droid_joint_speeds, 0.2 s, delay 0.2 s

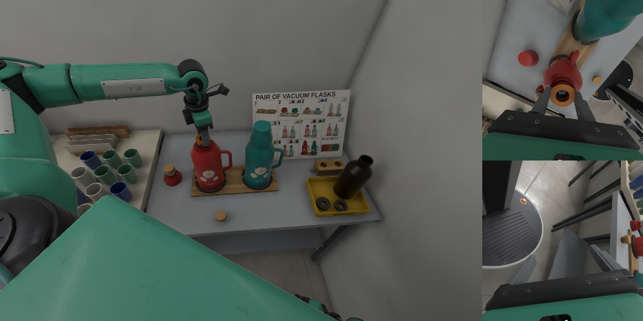R joints -33 8 -11 122 -133 81 -153, 218 -59 -6, -5 73 -68, 32 65 69, 110. L joints 93 69 -99 114 -92 84 7, 507 375 263, -1 1 -100, -62 -79 0, 47. Torso joints 729. Base. Head 27 50. Camera 121 37 735, 57 29 -77, 45 -89 0

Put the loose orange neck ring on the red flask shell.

[0.00, 0.00, 0.00, 0.00, 0.00, 0.00, 0.00, 0.00, -0.04, 0.00, -0.02, 0.00, -0.04, -0.05, 0.01, 0.66, 0.000, 0.000, 0.000, 0.00, 0.00, 0.00]
